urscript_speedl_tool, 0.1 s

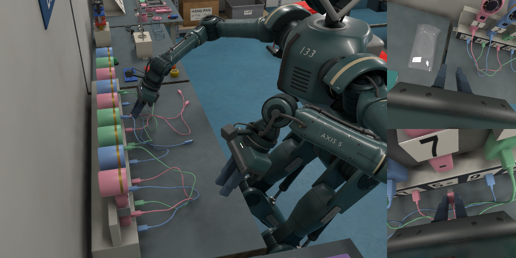R -223 746 1172, -50 86 -11, -22 0 98, 16. L 62 571 603, -50 86 -11, -21 0 98, 23. Base. Camera 791, 0 57 82, 100 1 0

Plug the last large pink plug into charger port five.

speedl(in_tool([0.000, 0.000, 0.000, 0.00, 0.00, 0.00]), a=5) # right
rq_move(255) # right
speedl(in_tool([0.000, 0.000, 0.000, 0.00, 0.00, 0.00]), a=5) # left
rq_move(201) # left
set_base([0.000, 0.000, 0.00])
